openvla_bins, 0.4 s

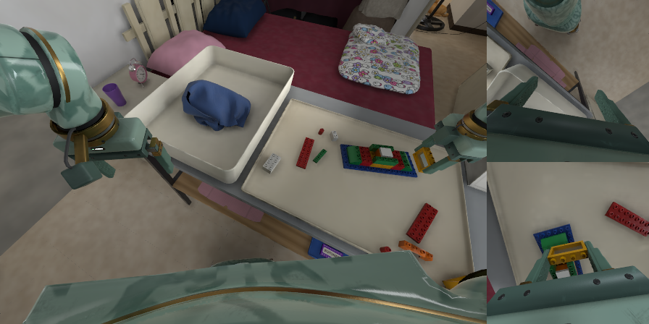R 518 -8 500, 0 52 85, -19 84 -52, 63. L -213 14 359, 0 51 86, -100 7 -4, 110. Base. Camera 512, 0 -51 -86

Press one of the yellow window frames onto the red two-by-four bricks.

117 114 149 128 126 123 124 128 128 128 128 128 128 255 128 128 128
